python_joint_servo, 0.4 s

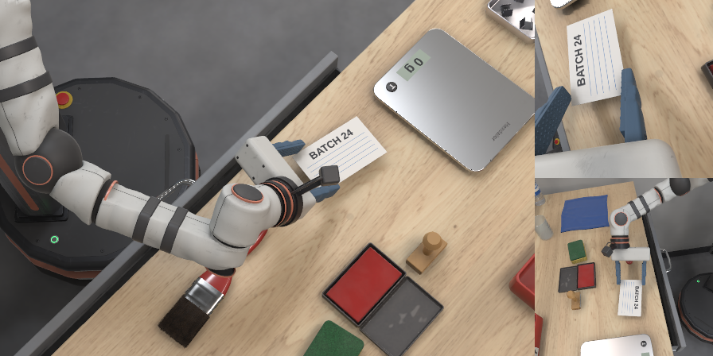R joints 11 49 61 -86 60 -71, 507 -358 950, 61 42 -67, 56 -83 -1, 75. Torso joints 852. Camera 416 -849 2182, 0 38 -92, 100 -3 -1
arm.servo_j([0.191, 0.855, 1.069, -1.503, 1.041, -1.246])
arm.gripper.move(0.075)
torso.move(0.852)

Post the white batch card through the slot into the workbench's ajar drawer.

arm.servo_j([0.082, 0.935, 1.285, -1.580, 0.982, -0.966])
arm.gripper.move(0.065)
